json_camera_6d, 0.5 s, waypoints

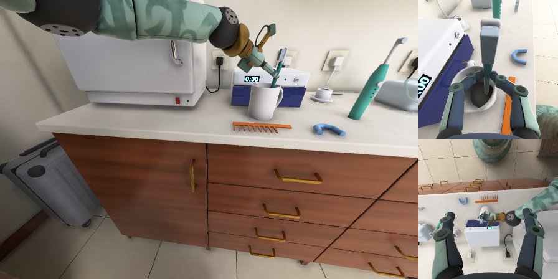R 106 -292 70, 0 85 53, -99 -6 11, 83, tips 0 -50 96, 0 49 97. L 170 -168 363, 83 35 43, 11 67 -74, 4, tips 0 7 96, 0 -8 96. Camera 977, 0 -85 -53
{"right": {"position": [0.106, -0.292, 0.070], "rotation": [-0.125, 0.526, -0.841, -0.992, -0.065, 0.107], "gripper": 0.083, "thumb": [0.000, -0.050, 0.096], "index": [0.000, 0.049, 0.097]}, "left": {"position": [0.170, -0.168, 0.363], "rotation": [0.546, -0.660, -0.516, 0.106, 0.665, -0.739], "gripper": 0.004, "thumb": [0.000, 0.007, 0.096], "index": [0.000, -0.008, 0.096]}}

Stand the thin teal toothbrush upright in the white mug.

{"right": {"position": [0.105, -0.292, 0.070], "rotation": [-0.125, 0.527, -0.841, -0.992, -0.065, 0.108], "gripper": 0.083, "thumb": [0.000, -0.049, 0.096], "index": [0.000, 0.049, 0.097]}, "left": {"position": [0.168, -0.166, 0.364], "rotation": [0.546, -0.660, -0.516, 0.106, 0.665, -0.739], "gripper": 0.013, "thumb": [0.000, 0.012, 0.096], "index": [0.000, -0.014, 0.097]}}
